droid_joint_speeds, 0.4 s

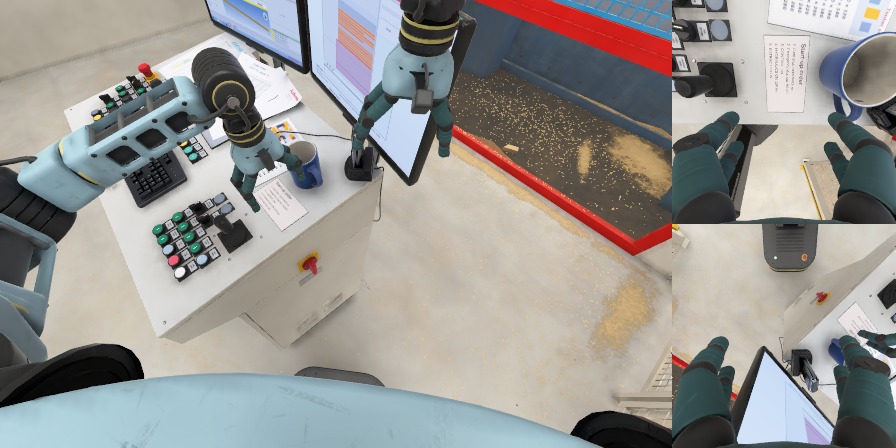R joints 129 18 -116 87 -52 82 148, 472 -51 272, 0 0 -100, 0 100 0, 112, tips 19 -66 131, 19 66 131, -19 66 131, -19 -66 131. L joints 63 48 -60 110 -104 98 11, 466 176 134, 8 -9 -99, 71 -70 12, 92, tips 19 54 131, 19 -55 131, -19 -55 131, -19 55 131. Torso joints 864. Camera 123 9 559, 53 6 -85, 12 -99 0

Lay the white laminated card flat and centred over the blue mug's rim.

[0.00, 0.00, 0.00, 0.00, 0.00, 0.00, 0.00, 0.00, 0.000, 0.000, 0.000, 0.000, 0.000, 0.000, 0.000, 0.000, 0.000, 0.000, 0.000, 0.000, -0.17, -0.03, -0.13, -0.09, -0.21, -0.23, -0.05, 0.46, 0.000, -0.025, 0.000, 0.000, 0.031, 0.000, 0.000, 0.031, 0.000, 0.000, -0.031, 0.000, 0.000]
